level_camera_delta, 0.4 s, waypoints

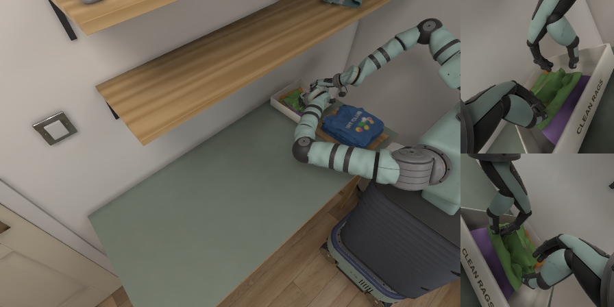R 368 862 1033, -20 97 16, -81 -25 53, 35, tips 13 15 105, 18 63 105, 3 63 105. L 297 883 972, 0 98 18, 30 17 -94, 0, tips 14 -33 103, 18 -45 105, 4 -47 104. Base. Camera 1720, -5 78 62, 100 7 0

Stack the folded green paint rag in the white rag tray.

R500500500500500500501t500500500i500500500m500500500 L495483500498500503499t500491497i499508497m500502499 B500500500
